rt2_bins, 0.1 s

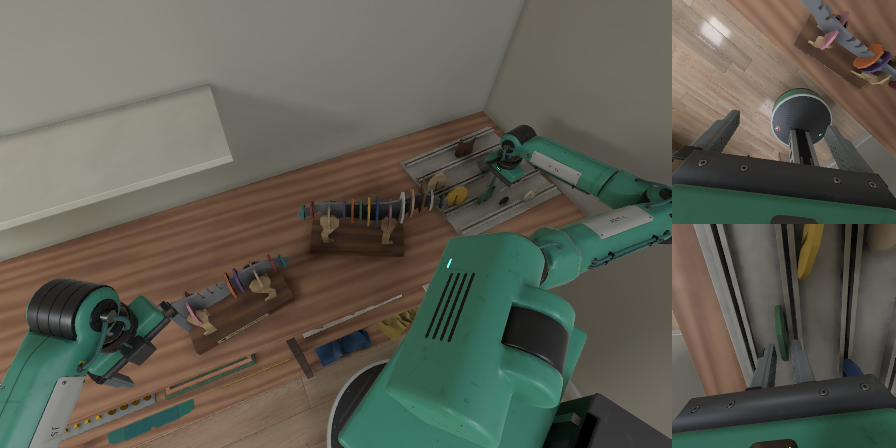R 200 -720 78, 0 0 -100, 92 -38 -1, 20. L 477 252 381, -1 0 -100, 0 -100 0, 110. Base. Camera 122 159 994, 37 -41 -83, -78 -62 -4

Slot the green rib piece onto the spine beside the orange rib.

0 128 128 128 128 128 128 255 128 128 128 128 128 128 0 128 128 128
